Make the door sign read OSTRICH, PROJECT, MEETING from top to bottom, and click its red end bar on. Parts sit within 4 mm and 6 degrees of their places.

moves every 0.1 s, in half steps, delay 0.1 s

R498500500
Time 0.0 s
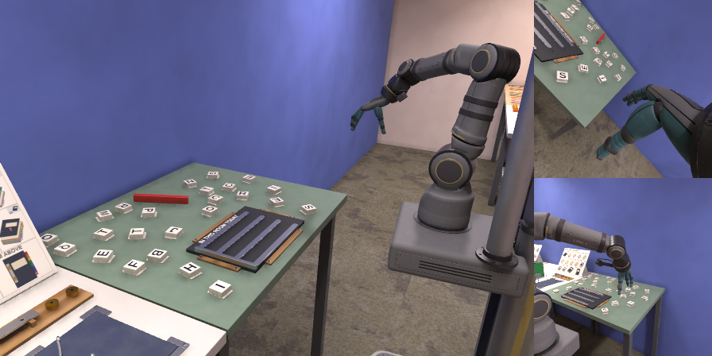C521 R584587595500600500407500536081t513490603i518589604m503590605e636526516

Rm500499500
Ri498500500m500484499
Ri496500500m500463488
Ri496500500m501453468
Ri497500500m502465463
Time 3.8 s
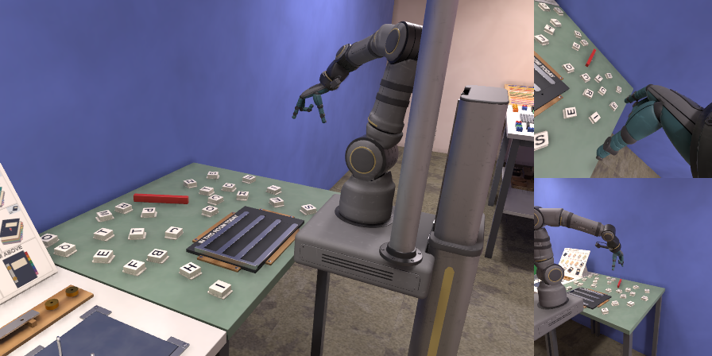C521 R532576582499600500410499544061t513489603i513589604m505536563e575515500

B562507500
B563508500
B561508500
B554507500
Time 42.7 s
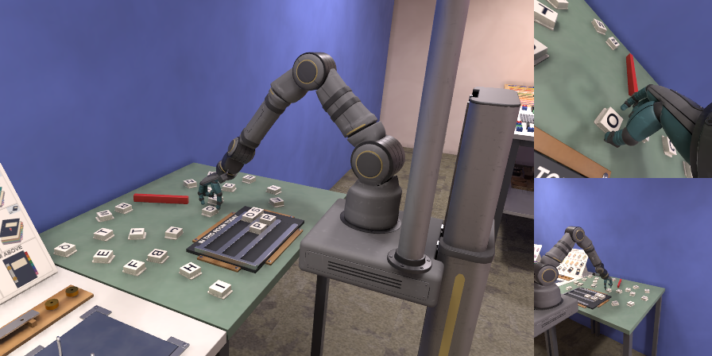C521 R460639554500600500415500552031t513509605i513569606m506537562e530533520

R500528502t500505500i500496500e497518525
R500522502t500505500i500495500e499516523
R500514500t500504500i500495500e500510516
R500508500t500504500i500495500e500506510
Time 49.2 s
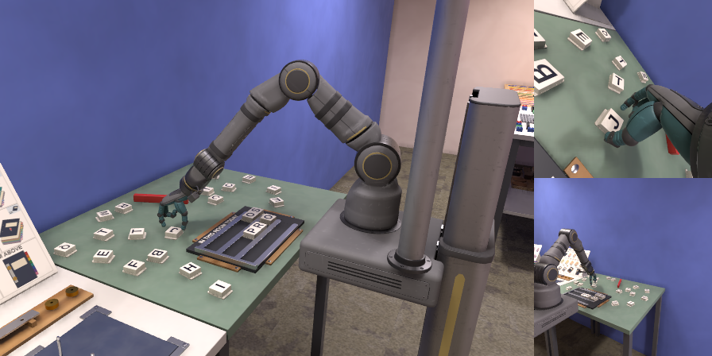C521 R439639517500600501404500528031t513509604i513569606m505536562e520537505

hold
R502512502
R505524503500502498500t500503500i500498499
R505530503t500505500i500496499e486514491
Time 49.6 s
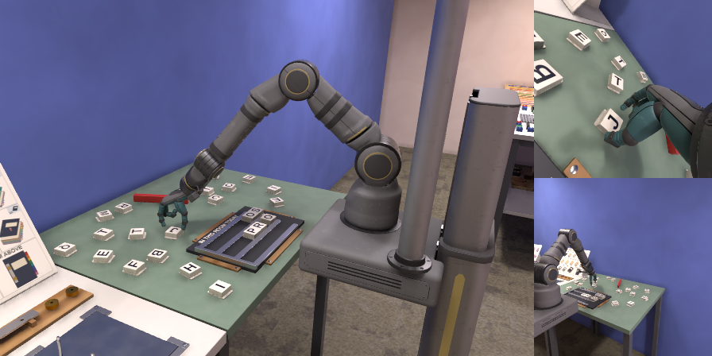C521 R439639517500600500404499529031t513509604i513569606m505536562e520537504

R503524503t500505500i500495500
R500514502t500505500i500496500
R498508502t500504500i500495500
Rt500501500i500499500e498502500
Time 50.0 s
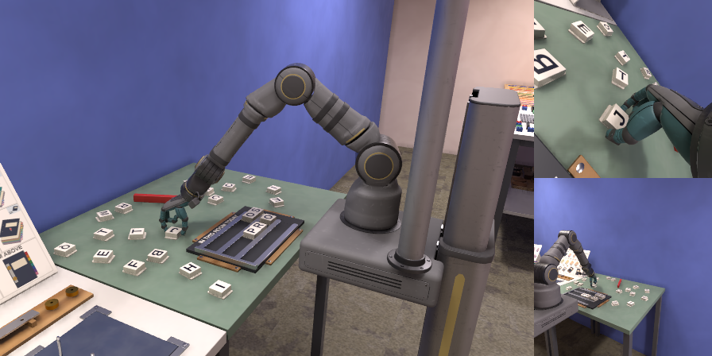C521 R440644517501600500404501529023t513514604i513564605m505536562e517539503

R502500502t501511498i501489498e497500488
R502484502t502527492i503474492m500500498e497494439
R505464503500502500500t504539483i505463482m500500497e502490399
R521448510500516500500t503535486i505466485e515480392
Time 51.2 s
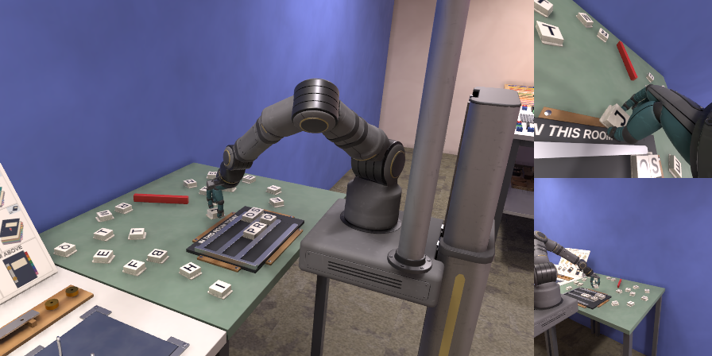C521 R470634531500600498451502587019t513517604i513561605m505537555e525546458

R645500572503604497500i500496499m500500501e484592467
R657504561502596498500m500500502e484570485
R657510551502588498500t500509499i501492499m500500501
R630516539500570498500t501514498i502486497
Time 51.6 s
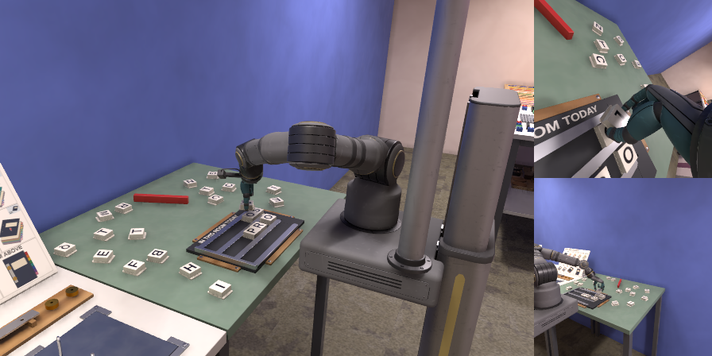C521 R492633544499600499510501600020t513516604i512561605m505537555e523561450

R596520528500550498500t501520496i503481495m500501499
R555518516500528498500t501517496i503483495m500501498
Rt500513497i502486497
Rt500509498i501490498m500500498
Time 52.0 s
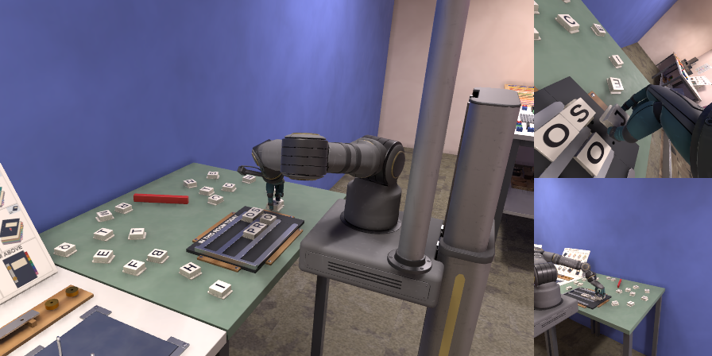C521 R510636549499600500542501591019t513518604i513561605m505538555e520566451

R502502502500502498500t500508499i500492499
Rt500507499i500493499
hold
R500502502t500505499i500495499m500500501
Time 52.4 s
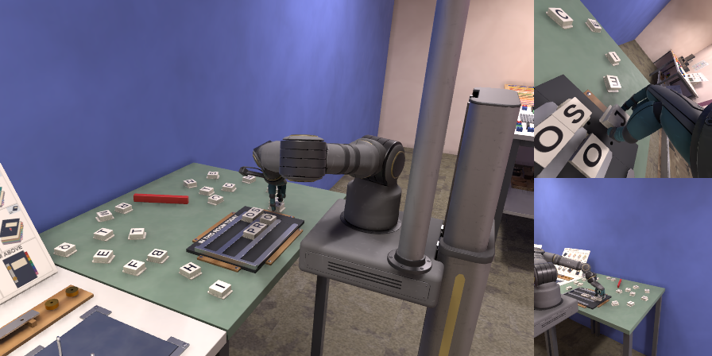C521 R511636549500600500544500590020t513517604i513561606m505538553e519567451

R501514504t500504499i500496499m500499502
R501528504t500502500i500497500
R498532502t500501500i500499500m500500499
R498526498t500500501i501500500
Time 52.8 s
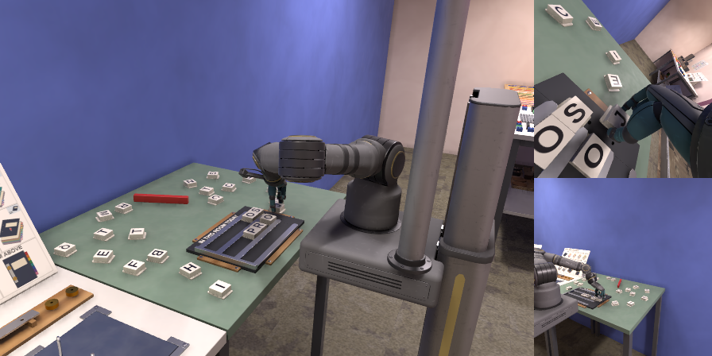C521 R511639549500600500545500590021t513516604i512562606m505537555e518568452

R494514493t500499500i500501500
R493506485t500499500i500502500
R486500476t500498500i500503500
R482498465t500495500i500506500m500500501
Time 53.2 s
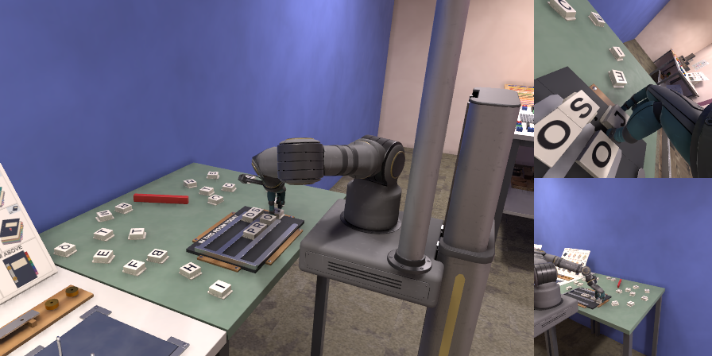C521 R510642548500600500545500590023t512515605i512563606m505537553e519569452

R479498460t500495500i500506500m500500505e527516467
R478498456i500504500m500499506e531516464
R478500456m500499506e530516469
R479500460m500500505e527508473
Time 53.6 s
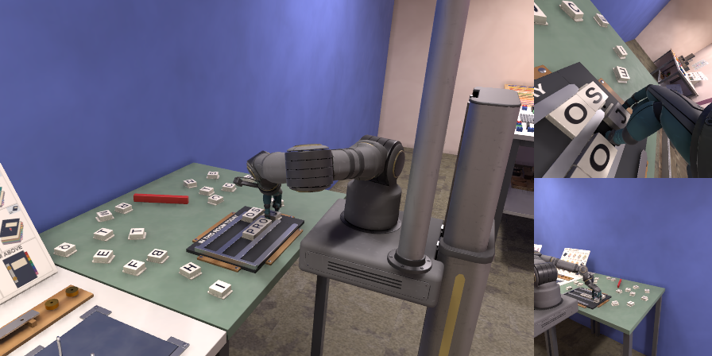C521 R507642542500600500544500590030t512510605i512569606m505537557e523571447

R486500472e517504486
Re508502492
hold
hold
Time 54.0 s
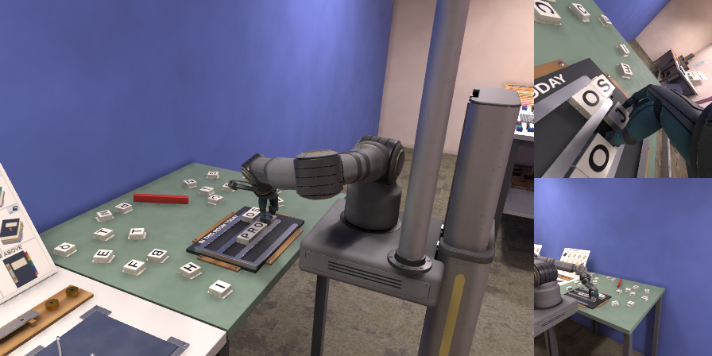C521 R505642536500600500545500590031t512510605i512569606m505537562e527572443

hold
hold
hold
R498500502
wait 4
R500480502
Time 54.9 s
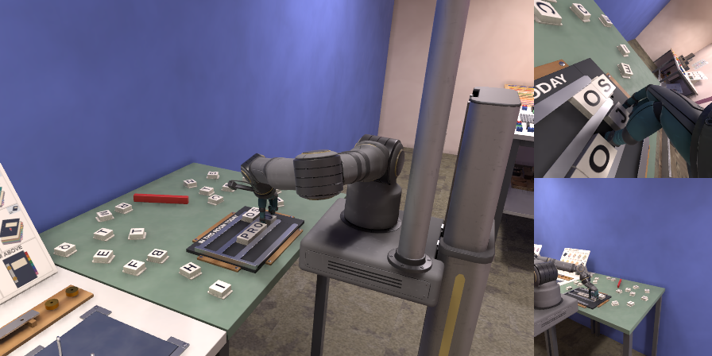C521 R504642536500600500544500590031t512510605i512569606m505537562e527572443

R497462505500500498500
R486452522499500496500
R473460545496498491500
R455476582492496483500
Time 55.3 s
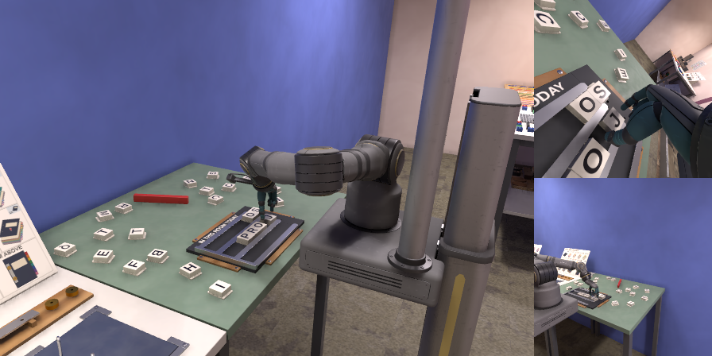C521 R503635539502600499544500590031t512510605i512569606m505537562e525570445

R441490614489494478500
R432498634488494474500
R427500641488494472500
R427500639488494472500e433540667
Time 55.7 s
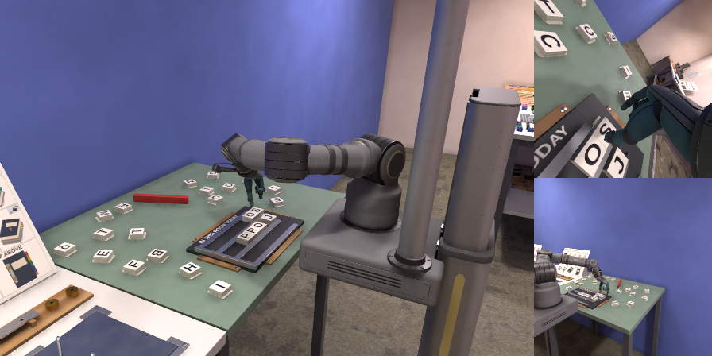C521 R492634558517598492542500591031t512510605i512569606m505537562e508572467

R430502635488492474500
R443502609491494479500
R459500581495494485500
R477500544
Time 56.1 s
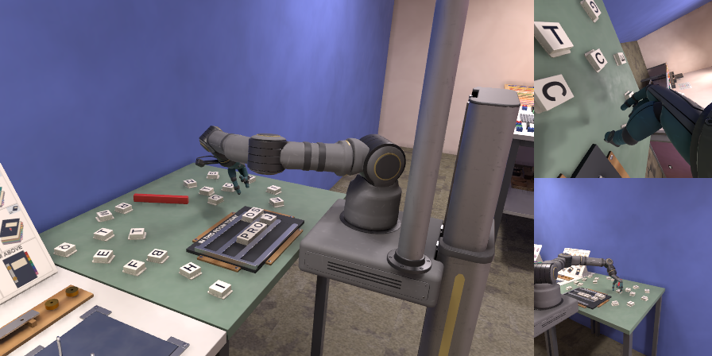C521 R482634578531594488539499592031t512510605i512569606m505537562e502578493

hold
hold
hold
hold
hold
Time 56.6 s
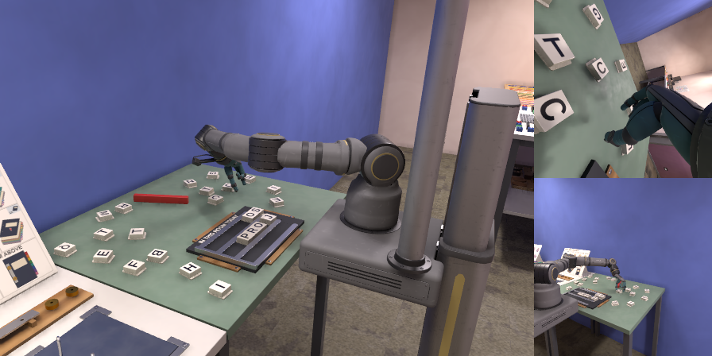C521 R481634580532594488537499593031t512510605i512569606m505537562e502578496

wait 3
B504500500
B516500500
R500500500 B532500499
B547501499
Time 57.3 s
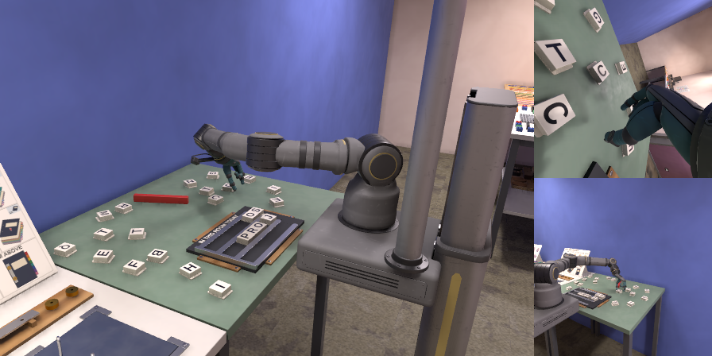C521 R476633582532594488538499593031t512510605i512569606m505537562e497578499

B555501498
B557501499
B551500499
B539500499
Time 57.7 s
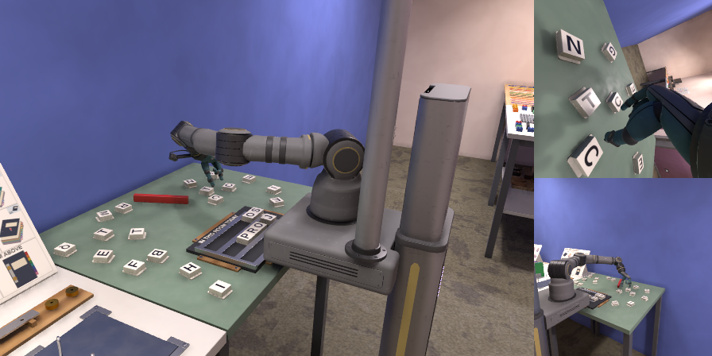C521 R456634592532594488538499593031t512510605i512569606m505537562e477578508

B522500499
hold
hold
hold
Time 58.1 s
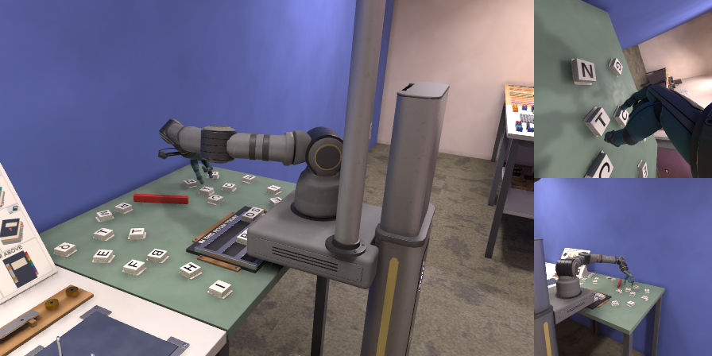C521 R451634594532594488538499592031t512510605i512569606m505537562e472578510

hold
hold
hold
R500520500
R500542498498500500500
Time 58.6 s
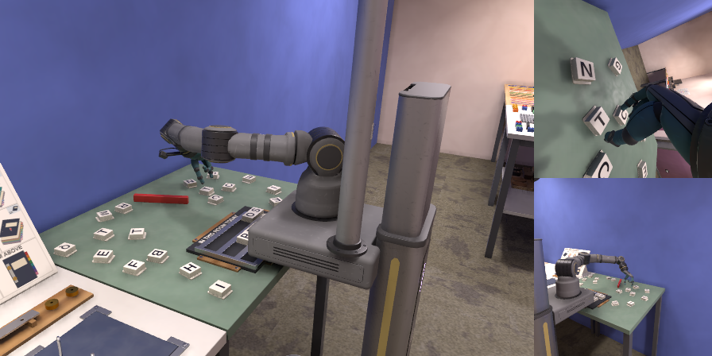C521 R452634594532594488538499592031t512510605i512569606m505537562e472578510

R500552498
R500544498t500503500i500498500
R500532500t500505500i500496500
R500524500
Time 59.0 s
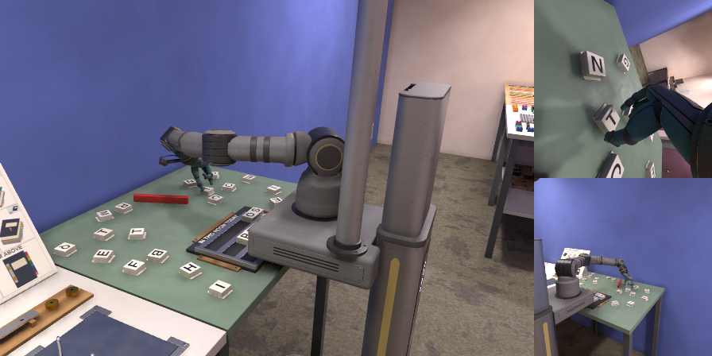C521 R451642594532594487538500592029t512511605i512568606m505537562e473582511

R500514502t500505500i500495500
R500508500t500504500i500494500
Rt501505499i501494499
R500498500t501517496i502482496m500500498
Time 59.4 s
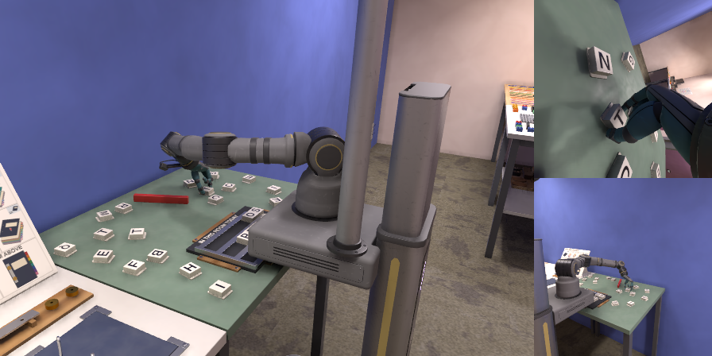C521 R451644594532594487538500592022t513516605i512563606m505537562e473583512

R500482502t502527491i503474491m500500497
R504464499t502525492i503476492
R518452490t502521494i504479494m500500497
R539452475t501517496i503482496
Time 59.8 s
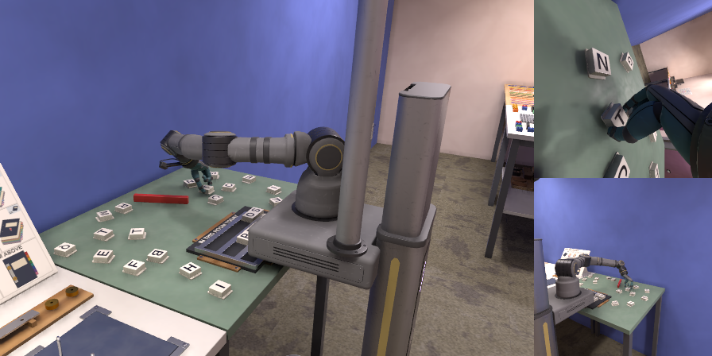C521 R452641594532594487538500593018t513519604i512561605m505537559e472580510

R571458453500502500500t501512497i502487497m500500497e504468417
R598466435500504500500t500509498i500490498e512466397
R616478423500506500500t500506499i501492499m500500498e520470389
R623488417t500505499i501494499m500500498e529470391
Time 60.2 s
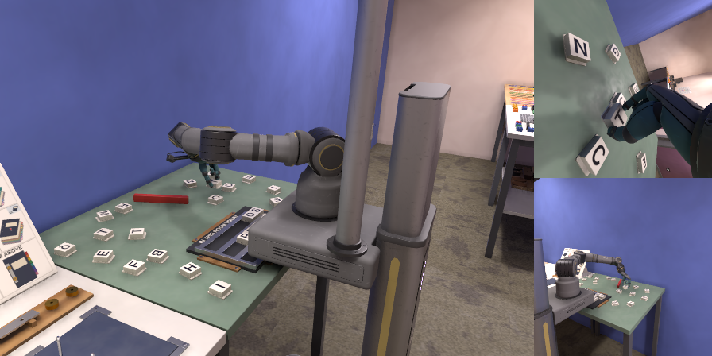C521 R463634586531594487539500592019t513518604i512561605m506537556e474574494

R625496417500506498500t500505499i501495499
R623500417500506498500m500500501
R623504419500506498500t500508499i500492499m500500501
R618508422500506498500t501512498i501488498e548480422
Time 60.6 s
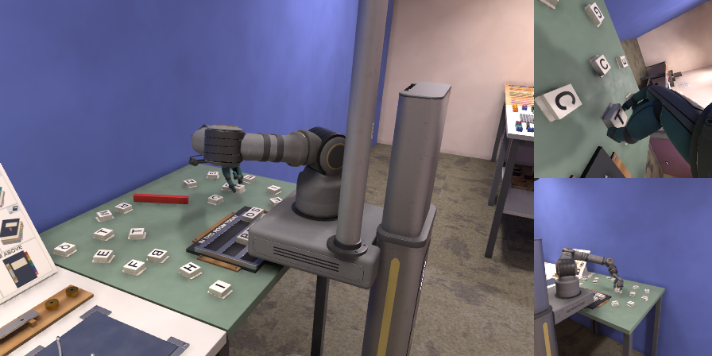C521 R482633574530594486541500591020t513517604i513562605m506537555e479570481

R599514437t501517496i502483496m500500499e541488437
R572518455t501515497i502485497m500501498e530496459
R540514477t501512498i501488498e516500478
Rt501509498i501491498
